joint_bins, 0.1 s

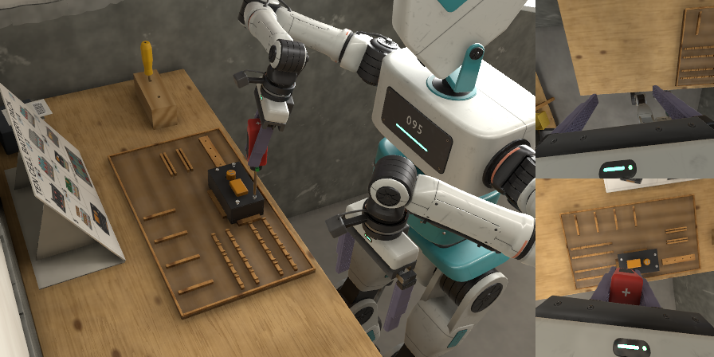R joints 107 53 -84 125 -84 101 94, 396 -220 202, 23 -9 -97, -37 -93 0, 42. L joints 123 49 -100 97 -67 102 -131, 440 251 261, 0 0 -100, 0 -100 0, 128. Torso joints 369. Base. Camera 975 753 1154, -40 -62 -67, -86 50 5

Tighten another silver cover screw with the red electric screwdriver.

128 128 128 128 128 128 128 64 128 128 128 128 128 128 128 255 128 128 128 128
